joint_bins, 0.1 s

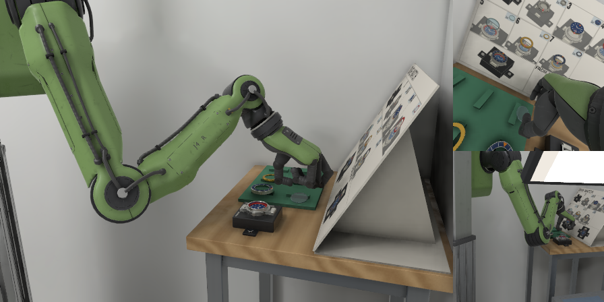R joints 7 22 119 -95 52, 493 -299 35, 11 11 -99, 70 -72 0, 20, tips 17 22 106, 17 71 107, 6 43 74, -10 40 66. Torso joints 715. Base. Camera 58 -939 331, 38 89 -27, 92 -40 -3

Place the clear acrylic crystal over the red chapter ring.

128 128 128 129 128 53 128 128 128 128 128 128 128 128 128 128 128 128 128 128 128 128
